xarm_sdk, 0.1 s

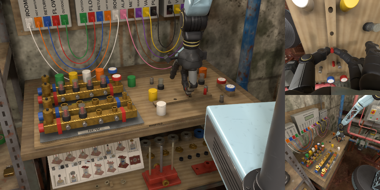R 735 134 69, 6 1 -100, 99 11 6, 7, tips 0 -18 175, 30 106 171, 0 12 178, -30 106 170. Camera -328 396 630, 88 -7 -48, -9 -100 -2
arm.set_servo_cartesian([734.9, 133.7, 69.2, 176.5, -0.4, 96.6])
arm.set_gripper_position(37)
arm.move_thumb(0.0, -17.5, 175.4)
arm.move_index(30.3, 106.2, 170.9)
arm.move_middle(0.0, 12.3, 177.5)
arm.move_ring(-30.3, 106.1, 170.1)

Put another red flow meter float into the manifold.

arm.set_servo_cartesian([714.4, 183.3, 108.0, 176.6, -0.2, 96.6])
arm.set_gripper_position(0)
arm.move_thumb(0.0, -9.6, 172.1)
arm.move_index(30.3, 100.1, 174.3)
arm.move_middle(0.0, -1.4, 171.6)
arm.move_ring(-30.3, 98.1, 174.1)
